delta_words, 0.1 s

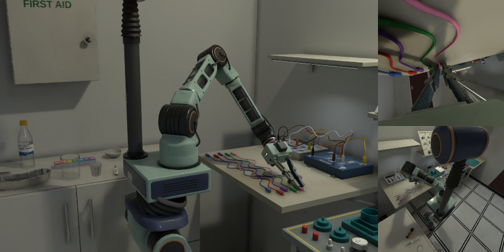R 394 534 1360, 35 53 -77, 91 0 42, 10. Base. Camera 555, 0 23 97, 100 0 0

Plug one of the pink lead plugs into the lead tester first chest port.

R right 1 up 6 away 2 tipaway 1 close 10
